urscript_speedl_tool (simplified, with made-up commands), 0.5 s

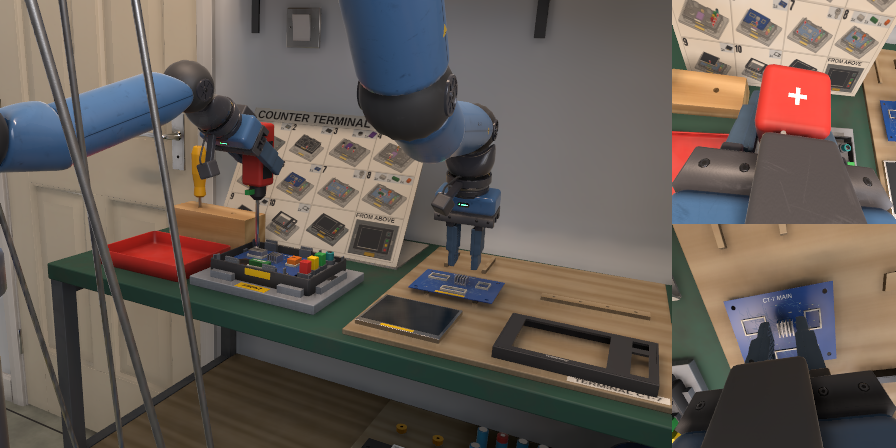R 227 295 957, 9 98 19, 90 0 -43, 27. L -121 165 1052, 42 59 69, 85 1 -52, 46. Base. Camera 357, 1 25 97, 100 -4 0

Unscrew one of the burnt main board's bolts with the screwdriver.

right: speedl(in_tool([0.000, 0.000, 0.000, 0.00, 0.00, 0.00]), a=5)
right: rq_move(182)
left: speedl(in_tool([0.028, 0.168, -0.006, 0.00, 0.00, 0.00]), a=5)
left: rq_move(156)
set_base([0.000, 0.000, 0.000])
